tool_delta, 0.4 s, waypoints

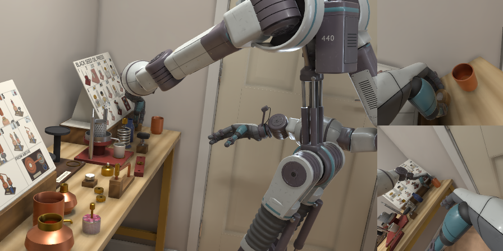R 192 566 1893, -81 42 -41, -38 16 91, 119, tips 21 -14 152, 30 130 154, 6 130 154. L -178 598 2166, 0 100 0, -8 0 -100, 40, tips 22 -27 153, 34 -87 154, 9 -88 155. Base. Camera 634, 3 26 96, 99 -11 0

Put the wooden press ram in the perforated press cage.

R500500500t500500500i500500500m500500500 L487580387500500499486t501486497i499508499m500508498 B500500500
